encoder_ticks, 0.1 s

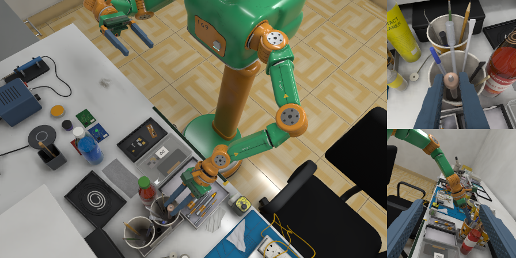R joints 21 38 10 104 -55 91 -70, 328 -102 351, 2 100 -7, 95 0 32, 80. L joints 82 60 -112 89 37 -25 -115, 529 277 131, 74 -6 -67, -8 -100 1, 21. Torso joints 810. Camera 644 450 1030, -34 -32 -89, -74 67 4
2287,2477,2165,3235,1421,3081,1248,80,2985,2735,778,3061,2467,1767,737,21,810

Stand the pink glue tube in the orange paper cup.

2286,2477,2165,3235,1422,3081,1248,80,2980,2734,779,3059,2461,1768,741,36,810
